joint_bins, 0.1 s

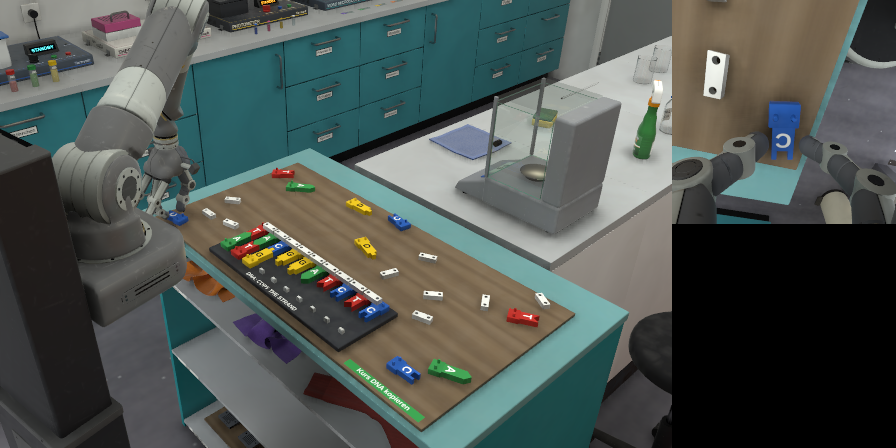R joints -21 58 29 93 -48 48 -129, 480 392 44, -6 0 -100, -100 -5 6, 30, tips 0 -28 176, 30 125 157, 0 25 178, -30 125 157. Torso joints 880. Base. Camera -447 -903 945, 66 53 -53, 63 -78 0

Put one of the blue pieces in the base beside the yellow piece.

128 129 128 127 128 127 128 41 128 132 128 128 128 128 128 125 128 128 128 128 128 128 128 128
